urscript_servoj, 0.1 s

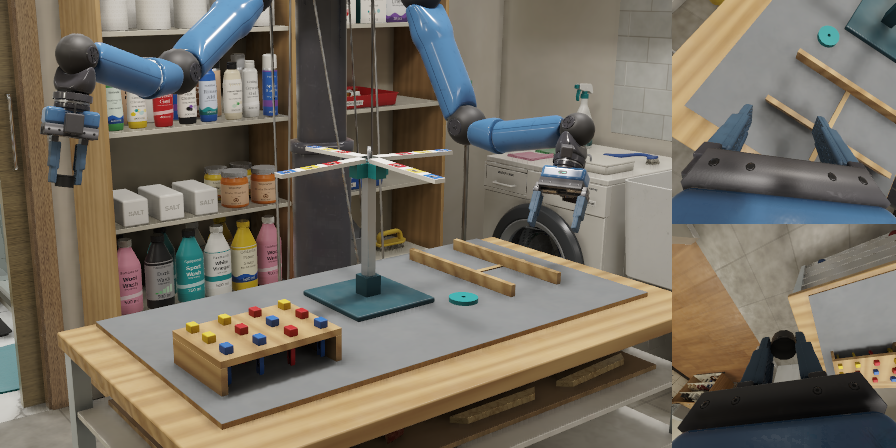R joints 38 57 50 0 -92 -51, 632 -641 283, 21 -16 -97, -20 96 -20, 33. L joints 27 21 80 33 -89 111, 601 349 127, 41 -41 -82, -70 -71 0, 84. Torso joints 825. Base. Camera 2286 -526 612, -94 22 -26, 23 97 0
servoj([0.6580, 0.9949, 0.8699, 0.0026, -1.6019, -0.8824]) # right
rq_move(166) # right
servoj([0.4792, 0.3733, 1.3937, 0.5787, -1.5603, 1.9377]) # left
rq_move(26) # left
set_torso([0.825])
set_base([0.000, 0.000, 0.0000])

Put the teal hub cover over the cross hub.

servoj([0.6584, 0.9928, 0.8751, 0.0039, -1.6045, -0.8829]) # right
rq_move(197) # right
servoj([0.4795, 0.3729, 1.3948, 0.5782, -1.5613, 1.9380]) # left
set_base([0.006, 0.006, -0.1060])
